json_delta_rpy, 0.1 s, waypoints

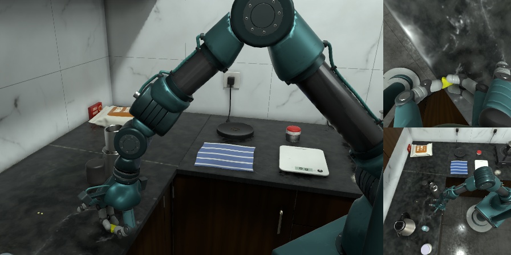R 378 509 56, 11 24 -97, 95 27 18, 7, tips 0 -18 128, 35 96 135, 12 6 131, -12 8 131, -35 97 134. Camera -269 666 571, 81 -47 -36, -50 -87 1

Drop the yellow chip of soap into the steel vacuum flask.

{"arm": {"position": {"x": 4.8, "y": 7.8, "z": 55.1}, "rotation": {"roll": 6.2, "pitch": -7.3, "yaw": 1.4}, "grip": 0.00, "thumb": {"thumb_x": 0.0, "thumb_y": 6.3, "thumb_z": -2.7}, "index": {"index_x": 0.0, "index_y": -7.1, "index_z": 5.0}, "middle": {"middle_x": 0.0, "middle_y": -6.1, "middle_z": -3.0}, "ring": {"ring_x": 0.0, "ring_y": -4.2, "ring_z": -1.7}, "little": {"little_x": 0.0, "little_y": -6.0, "little_z": 4.7}}}
